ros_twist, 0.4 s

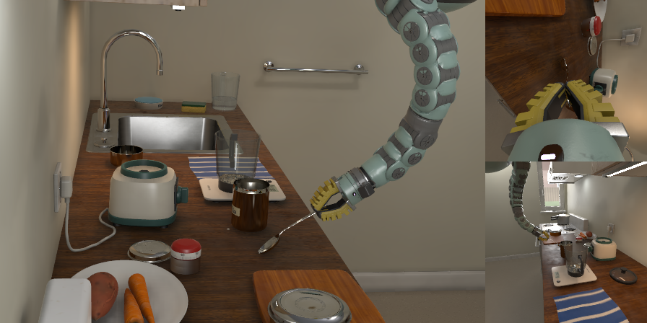R 385 -13 1015, 56 -58 -59, 40 -44 81, 0. Camera 1712 709 1563, -78 -55 -29, -59 81 6

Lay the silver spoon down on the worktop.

twist: {linear: {x: 0.000, y: -0.001, z: -0.083}, angular: {x: 0.00, y: 0.00, z: 0.00}}
gripper: {position: 0.000}
